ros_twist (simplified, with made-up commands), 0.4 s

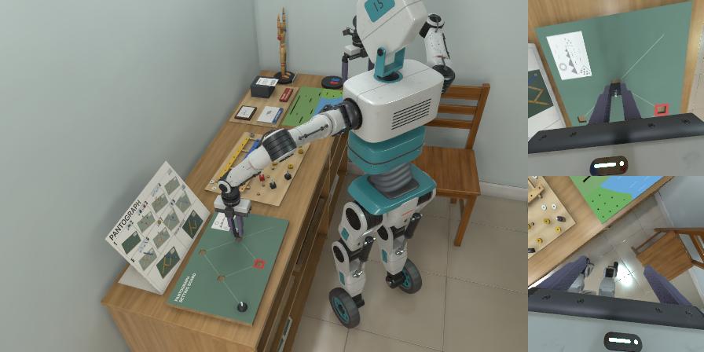R 417 -143 331, 0 0 -100, 0 -100 0, 128. L 105 643 66, 0 0 -100, -71 -71 0, 21. Base. Camera -998 996 1344, 69 -31 -66, -47 -88 -8

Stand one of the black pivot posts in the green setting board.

right_twist: {linear: {x: 0.000, y: 0.000, z: 0.000}, angular: {x: 0.00, y: 0.00, z: 0.00}}
right_gripper: {position: 0.128}
left_twist: {linear: {x: 0.000, y: -0.001, z: -0.014}, angular: {x: 0.00, y: 0.00, z: 0.00}}
left_gripper: {position: 0.015}
cmd_vel: {linear: {x: 0.000, y: 0.000}, angular: {z: 0.000}}
